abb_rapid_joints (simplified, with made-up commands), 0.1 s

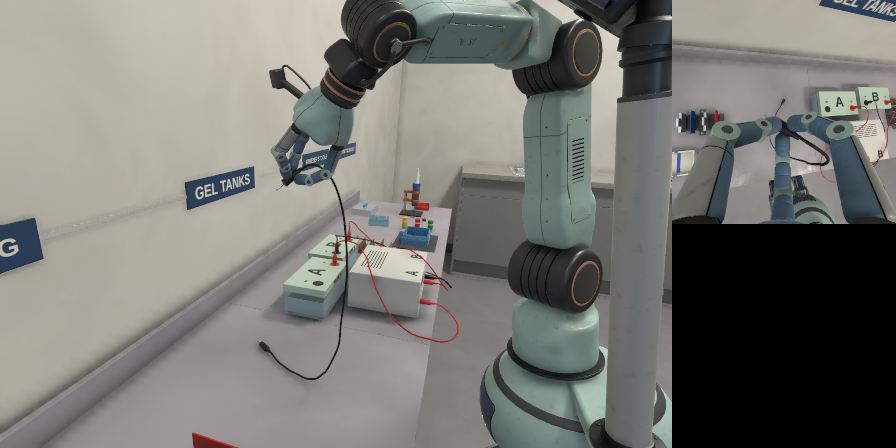R joints -45 -7 94 136 -74 -7, 413 177 447, 57 -25 -79, -48 -87 -7, 10, tips 0 -12 143, 12 6 143, -13 5 143. Torso joints 220. Base. Camera 163 737 542, 28 -91 -29, -95 -31 3
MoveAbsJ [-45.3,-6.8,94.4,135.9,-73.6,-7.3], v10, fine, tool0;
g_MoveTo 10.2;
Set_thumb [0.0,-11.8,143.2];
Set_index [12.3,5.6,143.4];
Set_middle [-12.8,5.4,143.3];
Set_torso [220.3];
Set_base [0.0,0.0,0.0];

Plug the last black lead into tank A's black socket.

MoveAbsJ [-39.3,-6.7,100.5,133.1,-73.1,-12.1], v400, fine, tool0;
g_MoveTo 0.0;
Set_thumb [0.0,-9.6,141.8];
Set_index [5.1,3.0,139.5];
Set_middle [-4.7,2.7,140.3];
Set_base [-0.1,0.0,0.0];
